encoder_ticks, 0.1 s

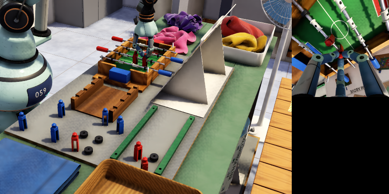R joints -41 25 108 -11 38 26, 345 314 99, 4 2 -100, 92 38 4, 9, tips 0 -12 146, 11 7 146, -10 7 146. Torso joints 229. Base. Camera 885 -962 726, -32 79 -52, 91 41 6
1581,2328,3275,1923,2485,2348,9,0,-12,146,11,7,146,-10,7,146,229,0,0,2048

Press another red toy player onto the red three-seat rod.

1581,2325,3273,1925,2489,2347,0,0,0,140,-3,0,139,7,-5,134,229,0,0,2048
